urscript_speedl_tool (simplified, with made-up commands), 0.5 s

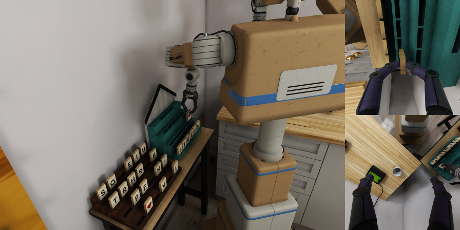R 412 342 1194, 0 100 0, -98 0 -18, 126, tips 0 -74 146, 0 74 147. L 56 689 1191, -11 99 5, -88 -12 46, 7, tips 0 13 145, 0 -11 146. Base. Camera 1646, -3 51 86, 100 6 0

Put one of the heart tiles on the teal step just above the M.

right: speedl(in_tool([0.000, -0.002, 0.000, 0.00, 0.00, 0.00]), a=5)
right: rq_move(0)
right: set_thumb([0.000, 0.000, 0.000])
right: set_index([0.000, 0.000, 0.000])
left: speedl(in_tool([-0.036, -0.004, 0.018, 0.00, 0.00, 0.00]), a=5)
left: rq_move(255)
left: set_thumb([0.000, 0.000, 0.000])
left: set_index([0.000, 0.000, 0.000])
set_base([0.000, 0.000, 0.000])
